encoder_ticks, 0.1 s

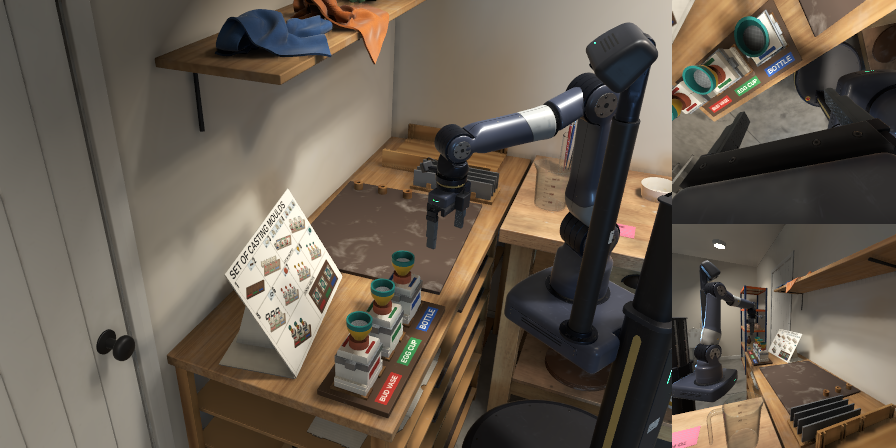R joints -72 16 80 -1 84 57, 185 383 276, 1 0 -100, 27 -96 0, 110. Torso joints 511. Base. Camera -743 1324 1050, 72 -49 -50, -57 -82 -1
1226,2225,2963,2040,2998,2696,110,511,0,0,2048

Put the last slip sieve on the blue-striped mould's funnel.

done
